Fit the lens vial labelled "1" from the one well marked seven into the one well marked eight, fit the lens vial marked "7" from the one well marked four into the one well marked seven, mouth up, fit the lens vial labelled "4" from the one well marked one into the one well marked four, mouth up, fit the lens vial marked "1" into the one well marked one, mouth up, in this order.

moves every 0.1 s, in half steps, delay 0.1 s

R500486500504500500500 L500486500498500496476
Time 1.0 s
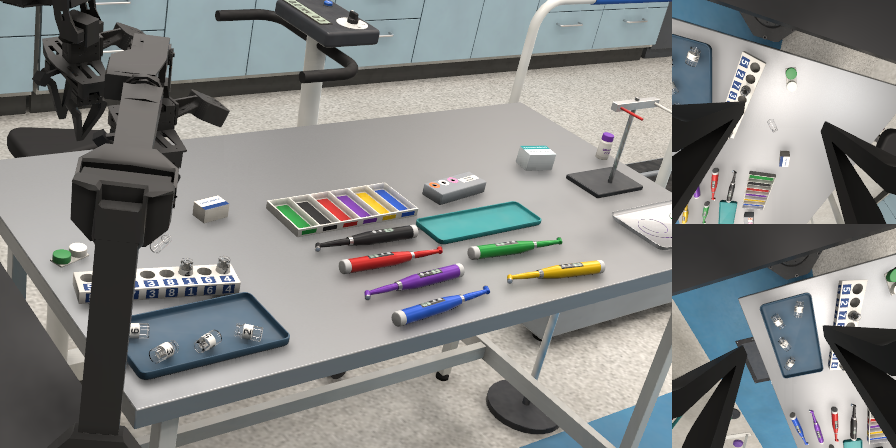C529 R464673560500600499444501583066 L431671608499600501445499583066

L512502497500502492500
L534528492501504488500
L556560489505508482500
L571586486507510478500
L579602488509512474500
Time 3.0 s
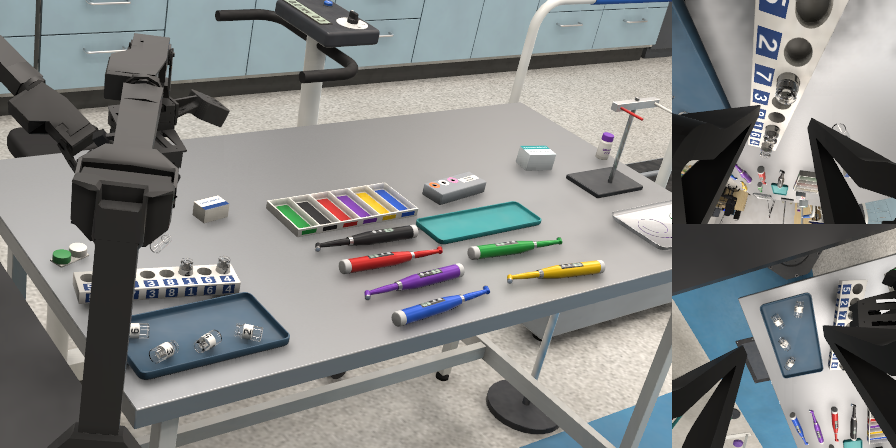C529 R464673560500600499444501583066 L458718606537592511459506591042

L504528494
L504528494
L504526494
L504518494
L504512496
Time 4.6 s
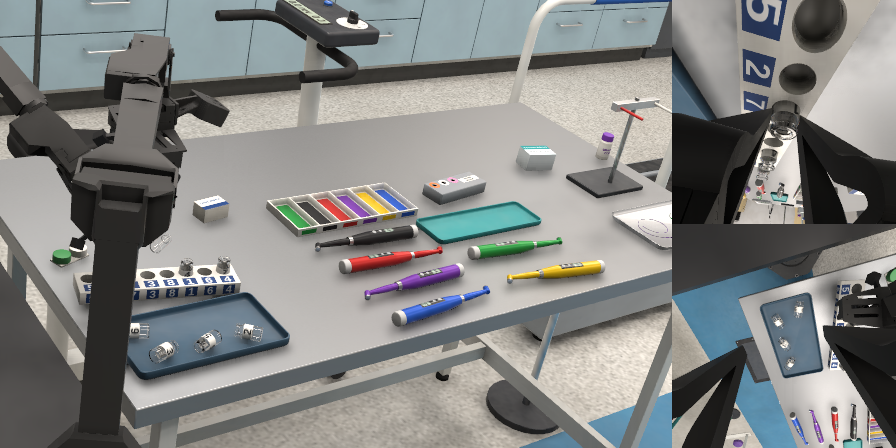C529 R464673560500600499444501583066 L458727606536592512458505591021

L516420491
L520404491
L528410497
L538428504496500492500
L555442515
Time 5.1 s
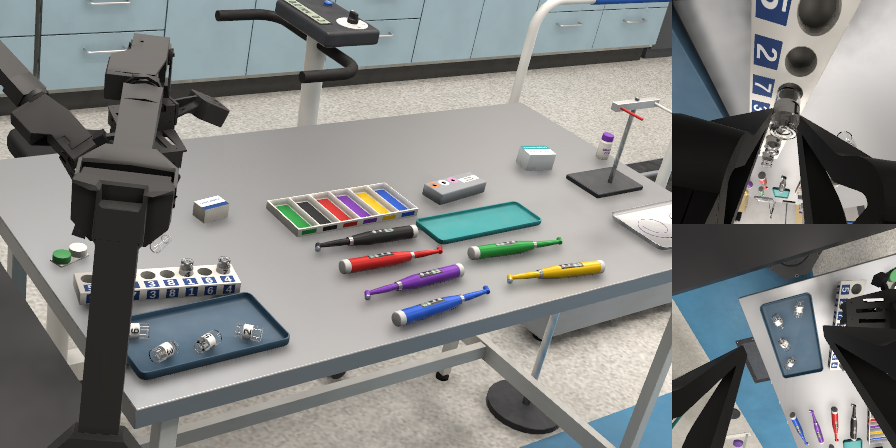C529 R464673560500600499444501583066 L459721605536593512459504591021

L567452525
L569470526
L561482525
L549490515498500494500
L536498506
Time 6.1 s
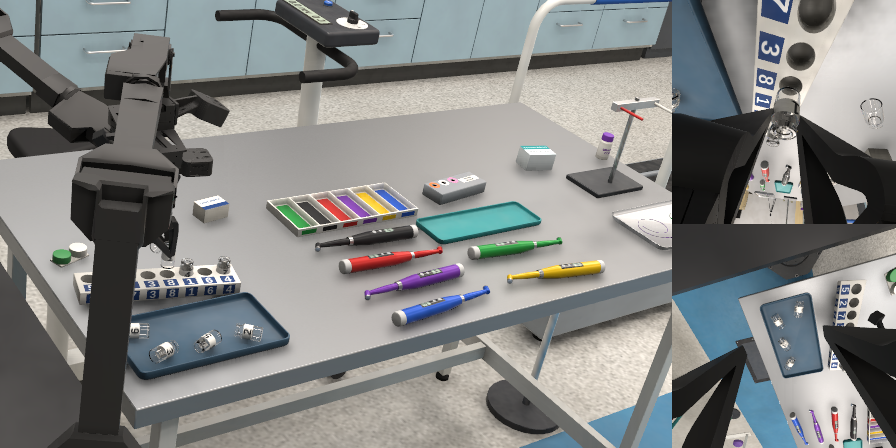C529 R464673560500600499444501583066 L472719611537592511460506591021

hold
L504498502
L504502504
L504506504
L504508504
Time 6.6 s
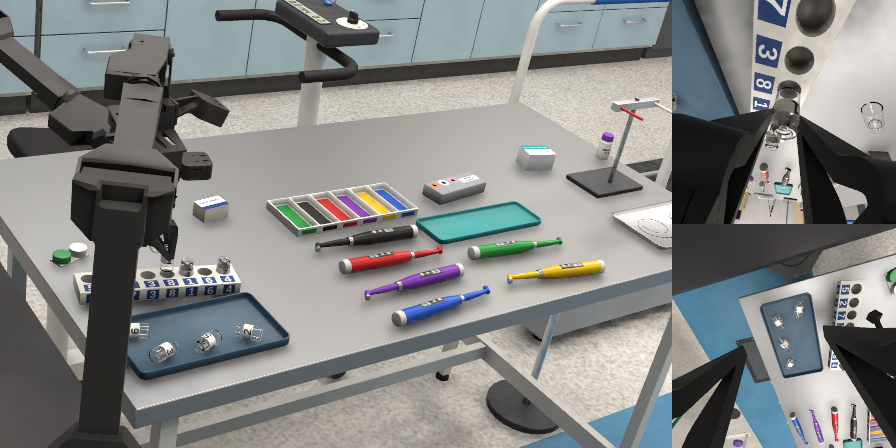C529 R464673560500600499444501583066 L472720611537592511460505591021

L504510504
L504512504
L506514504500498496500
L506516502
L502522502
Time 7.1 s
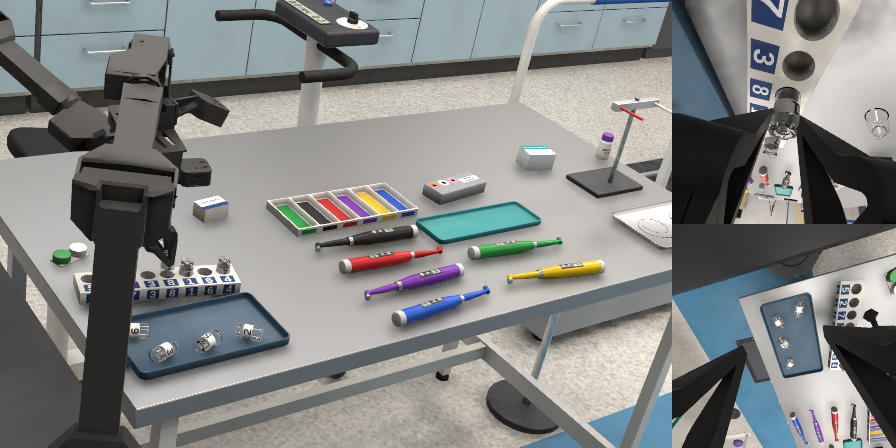C529 R464673560500600499444501583066 L472724611538592511459506591021

L502516502
L504508500
hold
hold
L504494500500500498521
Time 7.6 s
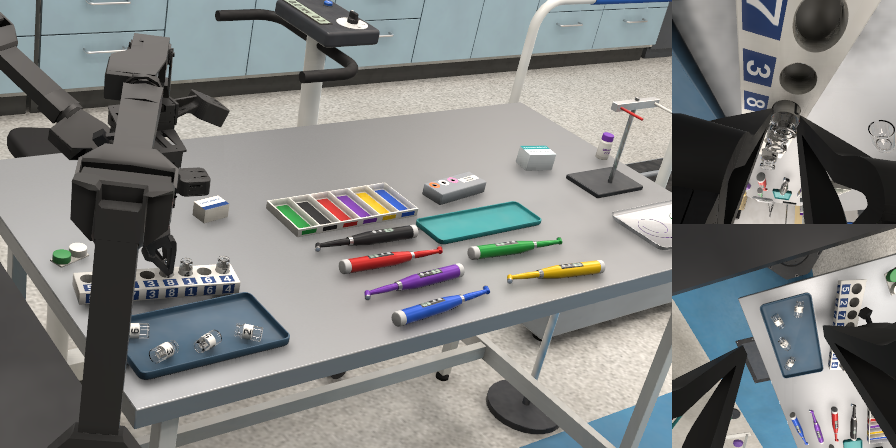C529 R464673560500600499444501583066 L472727611537592512459505591021

hold
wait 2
L506484500
L512458495498500494500
L520428493495500490500
L532418496496500492500
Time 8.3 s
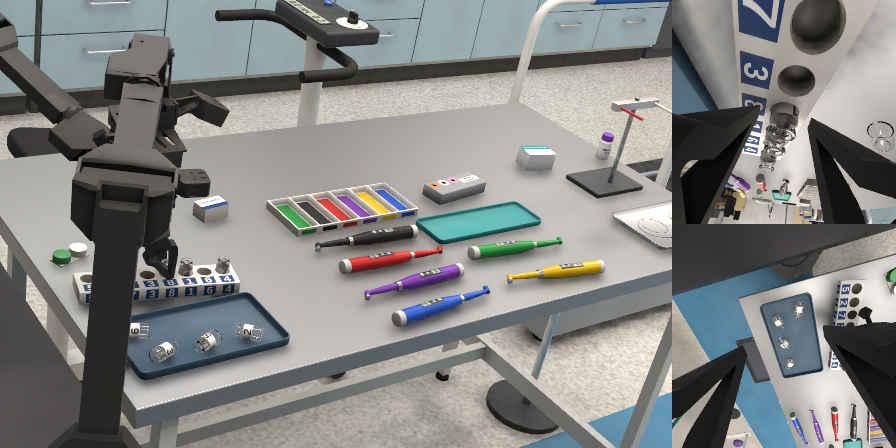C529 R464673560500600499444501583066 L472727612537592512459505591042

L544418504496500494500
L563428517
L580448528496500494500
L588470535
L590478535
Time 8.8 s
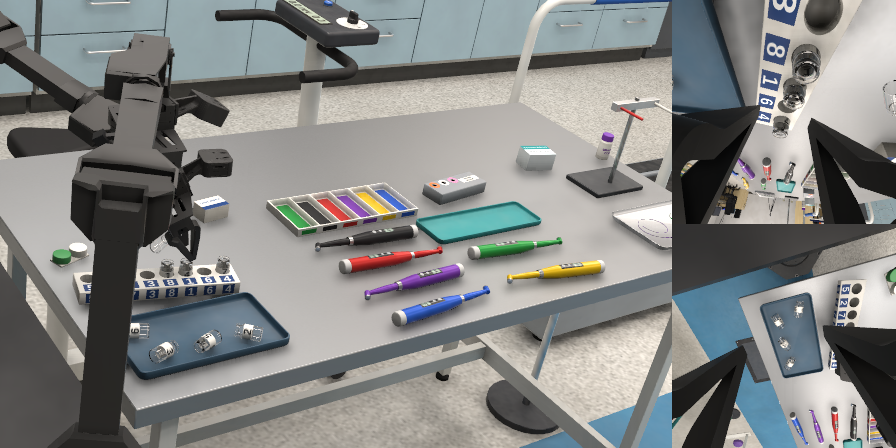C529 R464673560500600499444501583066 L481718613538592510460506591042

L580488530
L567502523
L545518516
L529526511
L516520505
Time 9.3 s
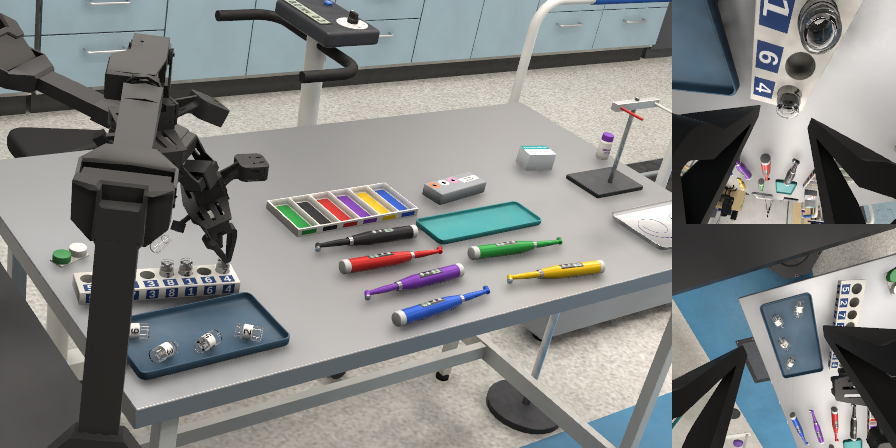C529 R464673560500600499444501583066 L493722619537592510459506591042

L514510499
hold
hold
L504490500
hold
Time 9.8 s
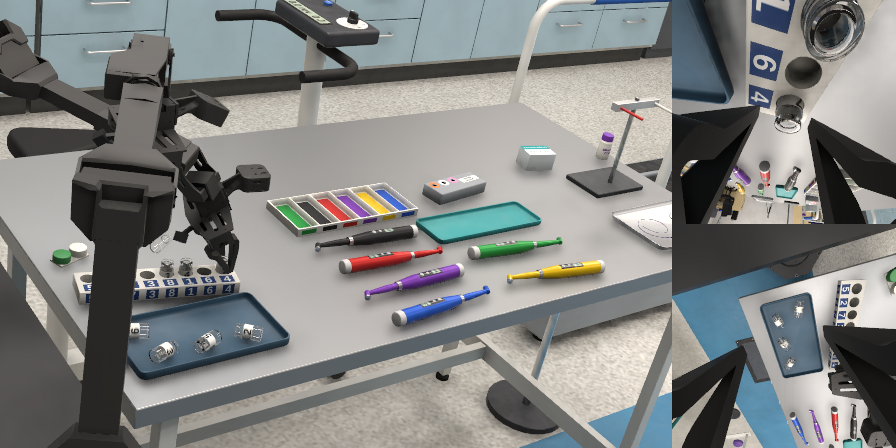C529 R464673560500600499444501583066 L495726619538592510460507591042

hold
L506486500500500496473
hold
hold
hold
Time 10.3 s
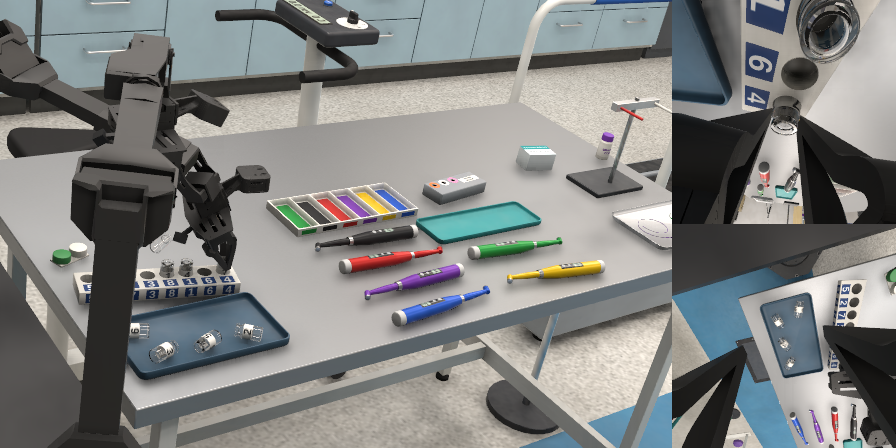C529 R464673560500600499444501583066 L495726620538592510459507591021

L506480498
L512452495498500492500
L516422491495500490490
L515396489495502490500
L509384489
L493388490498502492500
L475398487500502492500
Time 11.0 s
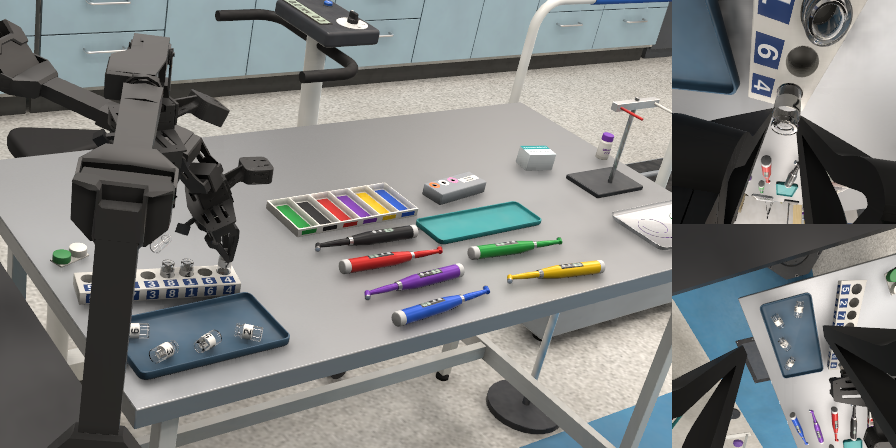C529 R464673560500600499444501583066 L495720619537593509460507591021

L447410473
L416428458500500492500
L397440451
L387448448
L381456450498502492500
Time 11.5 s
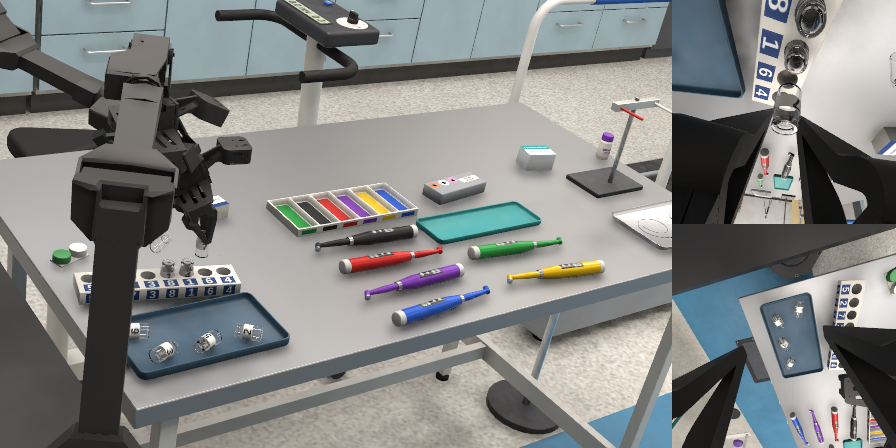C529 R464673560500600499444501583066 L481713614536593510459506591021

L383464454500500492500
L402474461
L426486470
L455506484500500496500
L476522497
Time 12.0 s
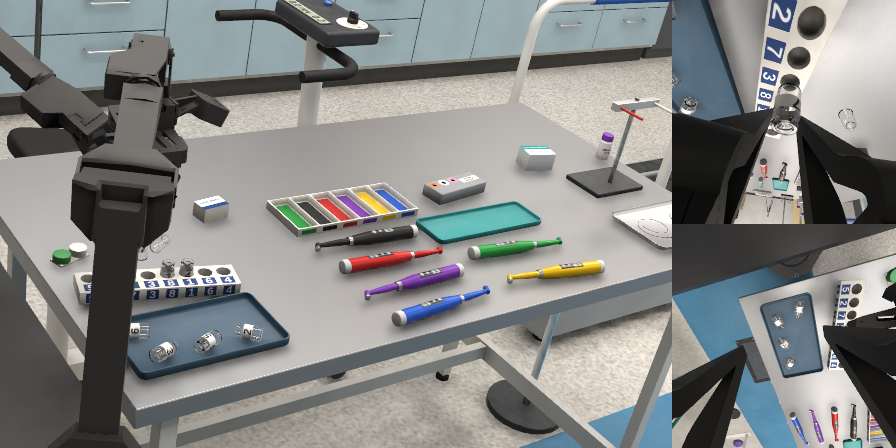C529 R464673560500600499444501583066 L461713606536593511458505591021

L492522500500500496500
L500516498
hold
hold
hold
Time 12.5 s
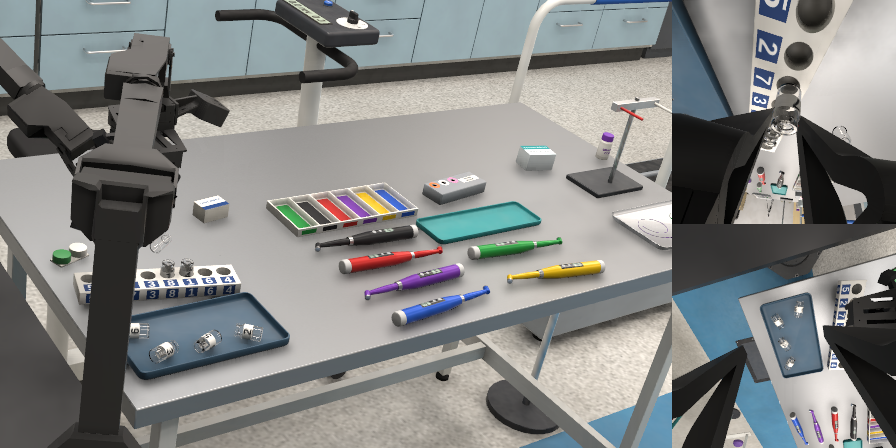C529 R464673560500600499444501583066 L457719606536592512458505591021

hold
L506498500
L508502500500500496500
L508506500
L506506500
L506508500
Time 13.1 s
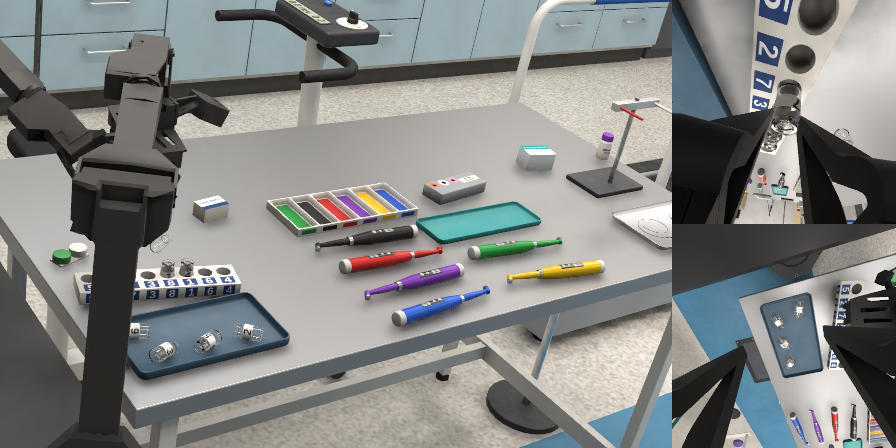C529 R464673560500600499444501583066 L458721605537592512458505591021

L504510500
L504514500502500498500
L502518502
L502518500500498498500
L502516500
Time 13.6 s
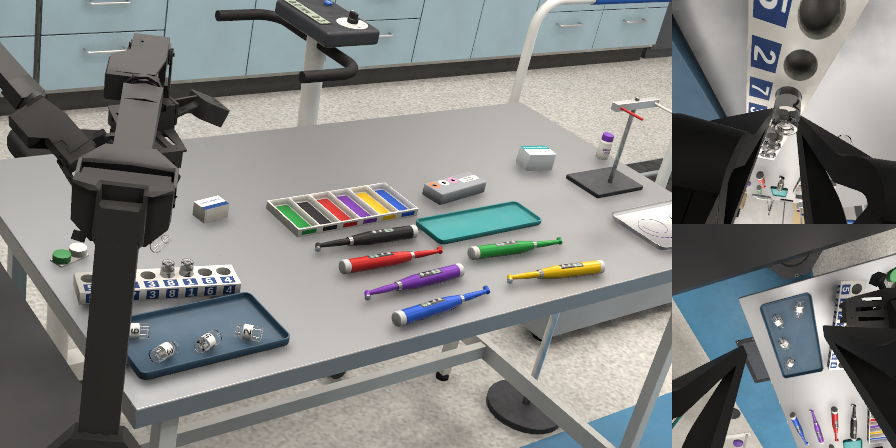C529 R464673560500600499444501583066 L458724606537592513457504590021

hold
hold
hold
L502498498500500498521
hold
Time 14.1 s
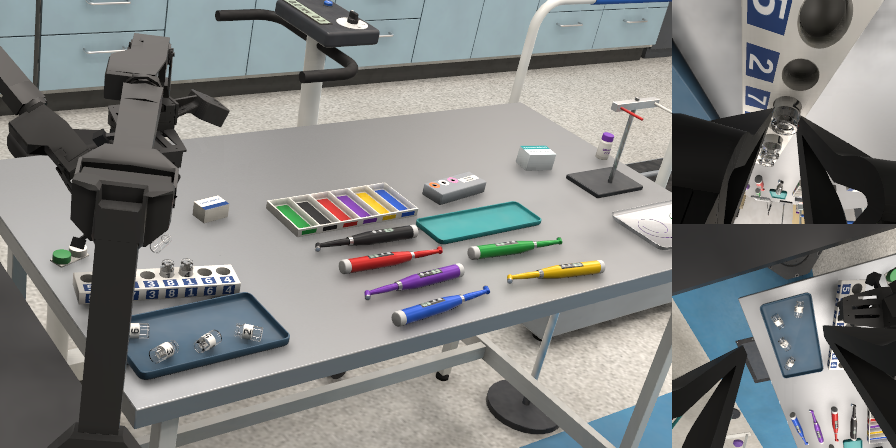C529 R464673560500600499444501583066 L458726606537592513457505590026

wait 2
L504488496
L510460491498502494500
L517432489496502492500
L530424494494504494500
L546424502494504496500
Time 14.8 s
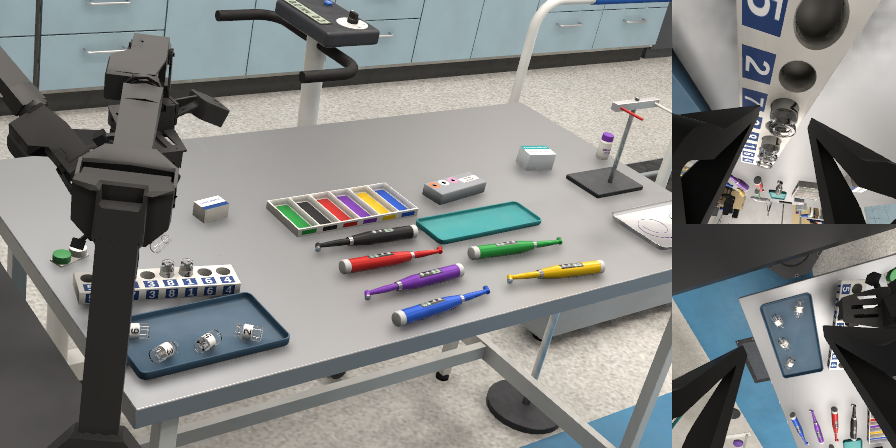C529 R464673560500600499444501583066 L458726606536592514457504590042

L565438515
L579452526496500494500
L586472530
L586480530496500494500
L579490526496500494500
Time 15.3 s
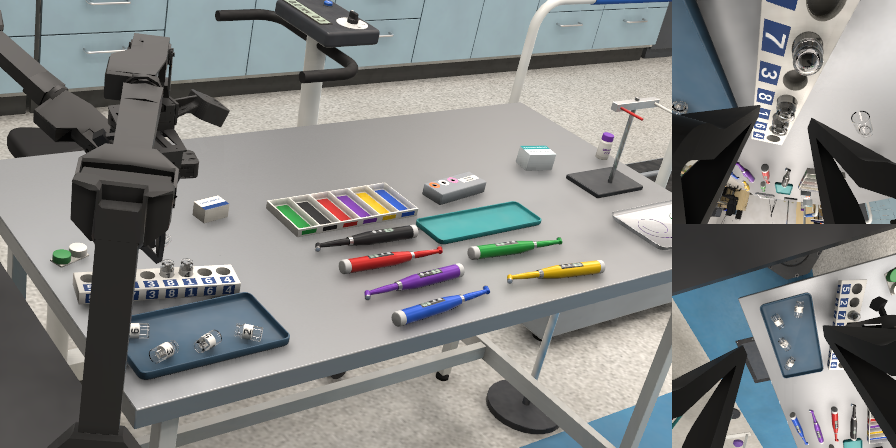C529 R464673560500600499444501583066 L469719609537592511460505592042

L567504521
L543520516
L519530511500500498500
L508524506
L504516504
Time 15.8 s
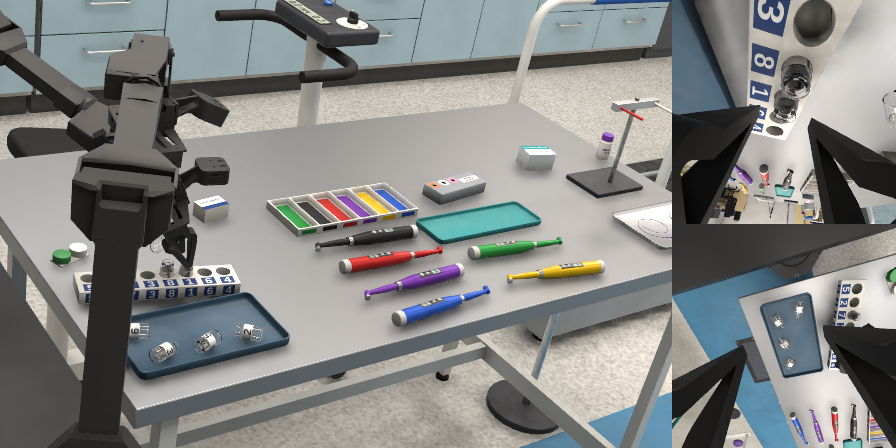C529 R464673560500600499444501583066 L479723613537592510460506591042

hold
hold
hold
hold
L510494503500498496500
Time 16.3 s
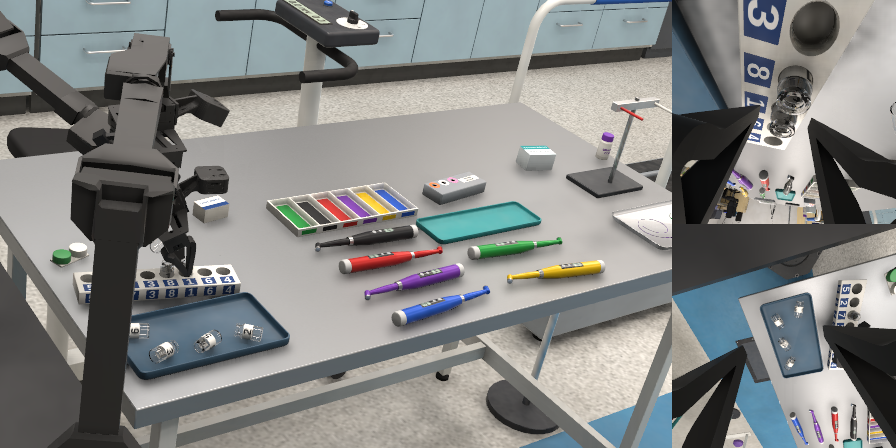C529 R464673560500600499444501583066 L479726614537592510460506592042

L514494503500498494500
hold
L514488501
L512486501500500494500
hold
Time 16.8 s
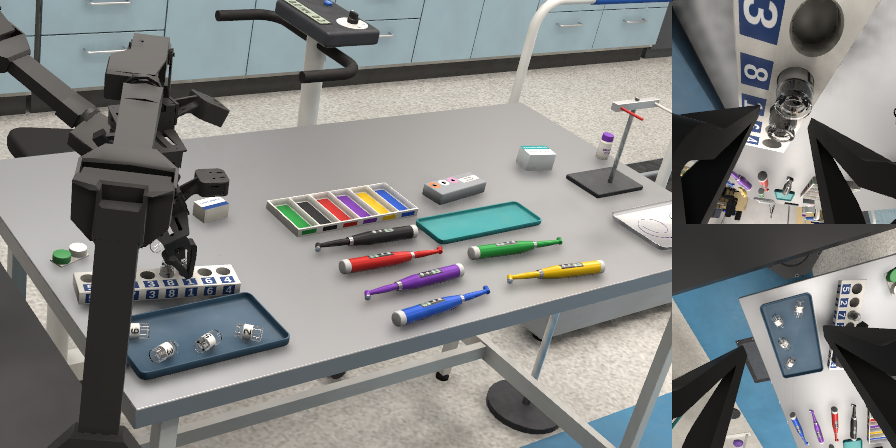C529 R464673560500600499444501583066 L479727614538592511460506591042

L512484499500500494473
hold
L510484499
hold
L510480499
L510456497498500494500
L510430495496500492490
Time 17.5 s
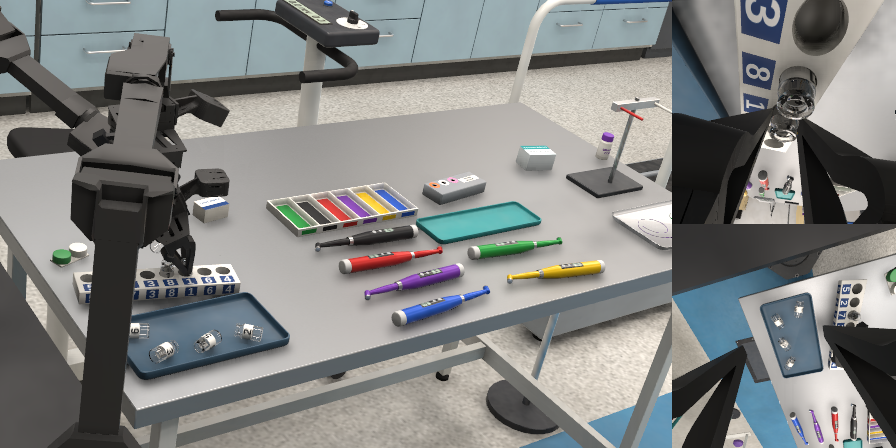C529 R464673560500600499444501583066 L479727614538592511460506591021

L512408495
L516394495
L526404499495502490500
L536426504496502492500
L555442517
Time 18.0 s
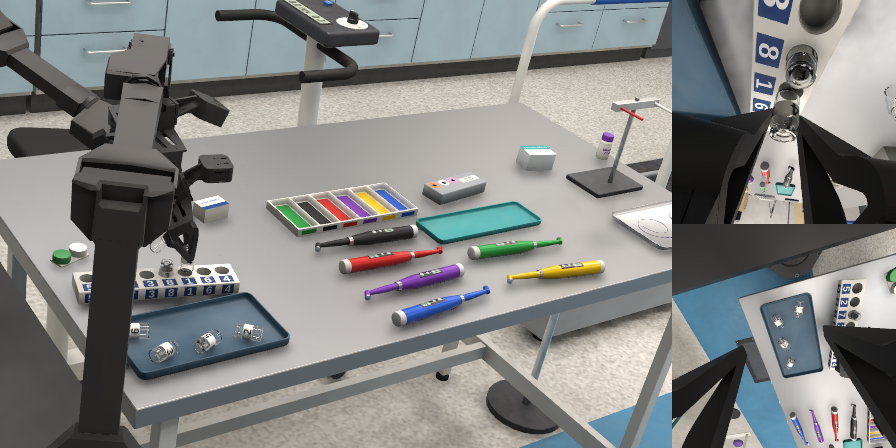C529 R464673560500600499444501583066 L481719614537592510461506592021

L569456526
L572476530
L565482525498500496500
L551488513
L536494504498500494500
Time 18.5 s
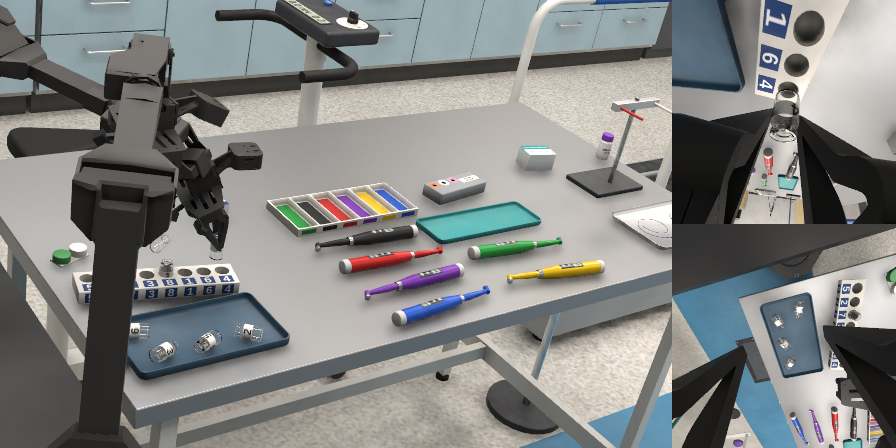C529 R464673560500600499444501583066 L492716619538592509462507592021

L520502501
L510506503500500496500
L506502504
hold
hold
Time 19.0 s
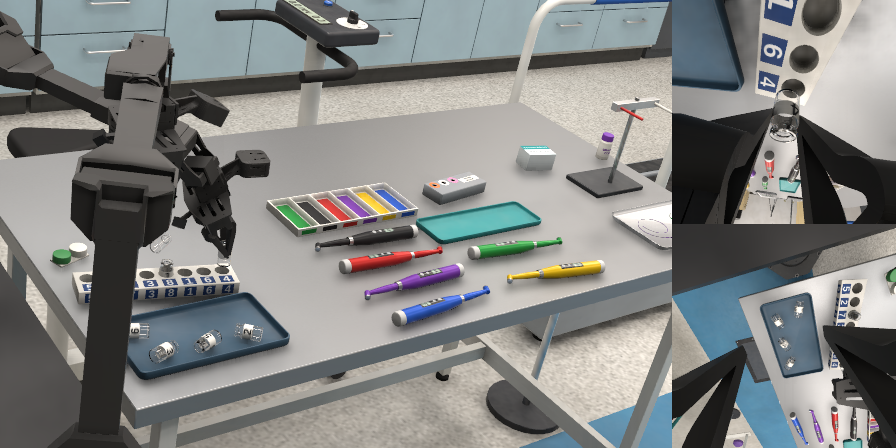C529 R464673560500600499444501583066 L494720619538592509462507592021

hold
L504490506502498498500
L504492508
L502494508
L504492506
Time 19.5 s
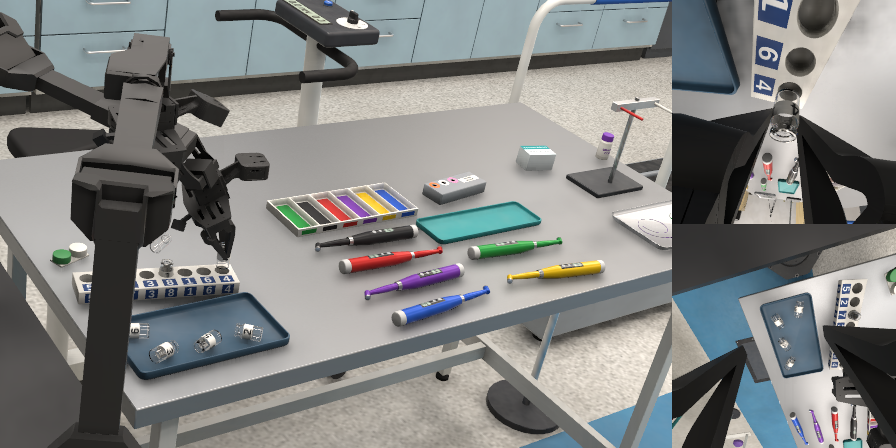C529 R464673560500600499444501583066 L494721619538592510461506592021

hold
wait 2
L506490502
L506492502
L506494502
L506496502
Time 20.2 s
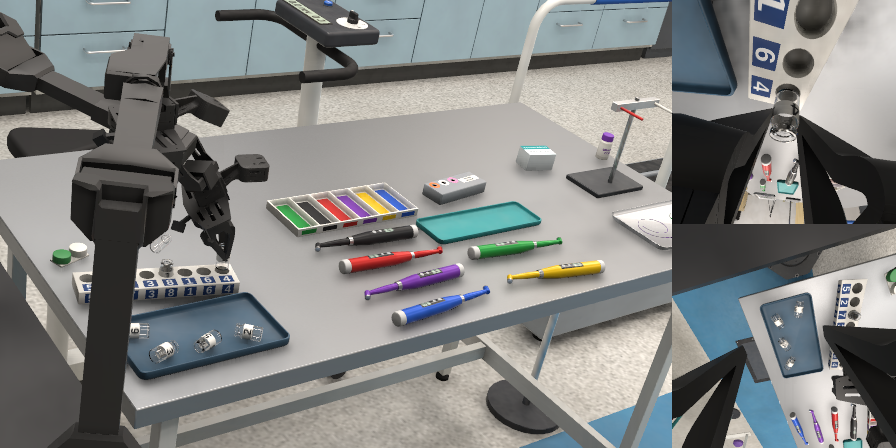C529 R464673560500600499444501583066 L494722620538592510461506592021

L506500502
L504504502
L504508502
L504512502
L504514502
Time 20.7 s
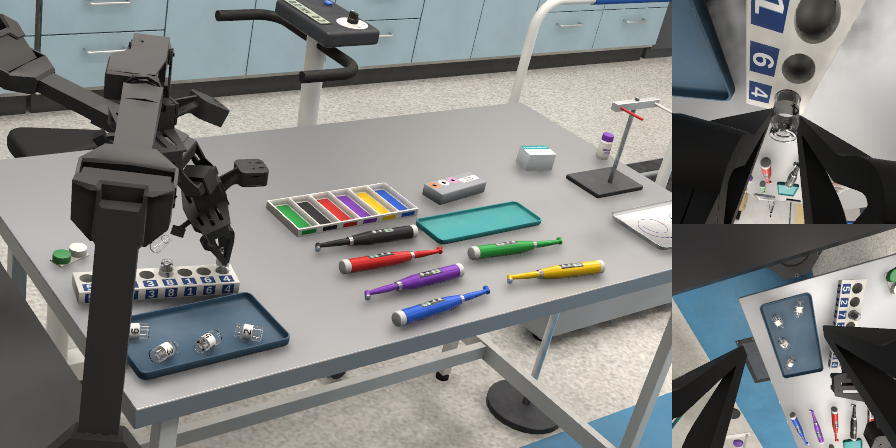C529 R464673560500600499444501583066 L494724620538592510461506592021

L506512502
L506504502
hold
hold
L504492502500498498521
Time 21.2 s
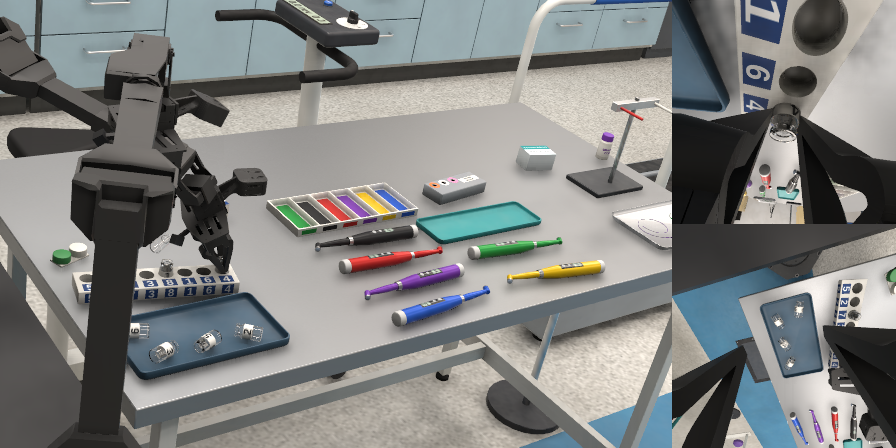C529 R464673560500600499444501583066 L494727620538592510461506592021

hold
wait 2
L506484498500500496500
L510452493498500494500
L509420489495502490500
L493404486496500492500
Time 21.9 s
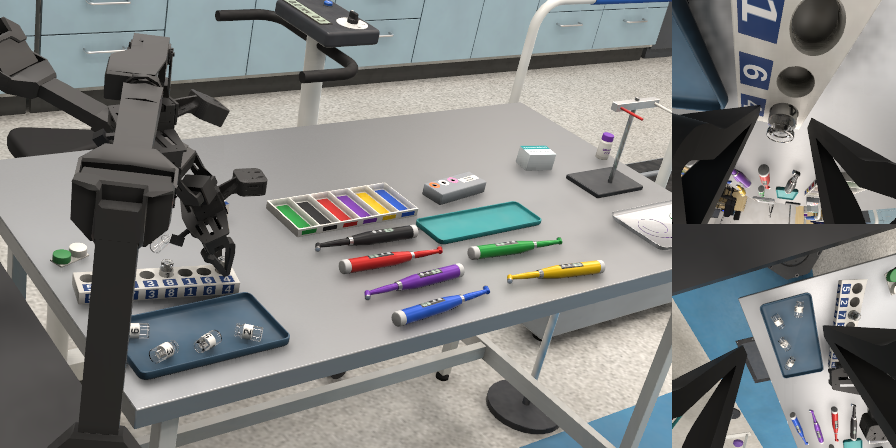C529 R464673560500600499444501583066 L494727620537592510460506592042

L471400481496500492500
L451408473
L436432463498500492500
L428452460
L426460460498500492500
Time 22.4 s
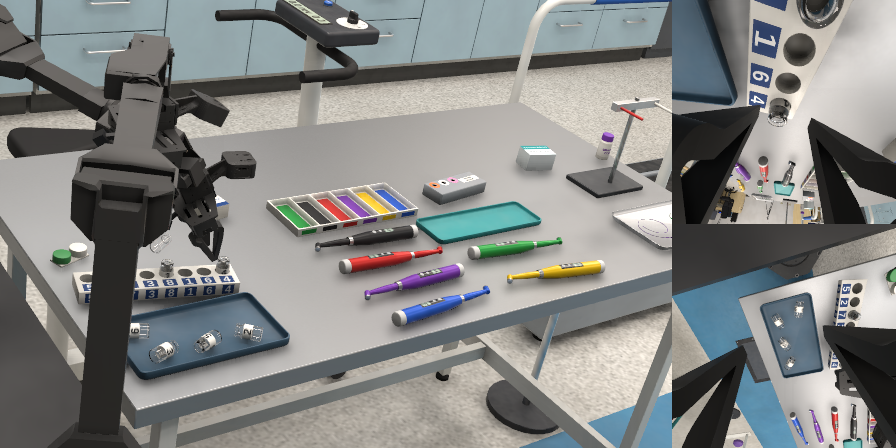C529 R464673560500600499444501583066 L485720616536593510459506591042

L434470465
L449484473500500492500
L467506484500500494500
L482520491502500496500
L492514498
